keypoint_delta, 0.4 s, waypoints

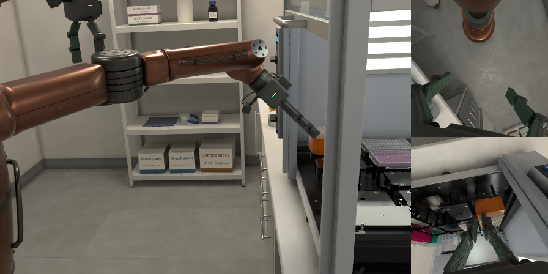R 270 348 1084, 70 71 -4, 1 5 100, 12. L -323 150 1133, 0 100 0, -65 0 76, 138. Camera 498, -2 31 95, 100 5 0

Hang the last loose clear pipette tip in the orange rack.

R455482498500499474500502529 L500500500
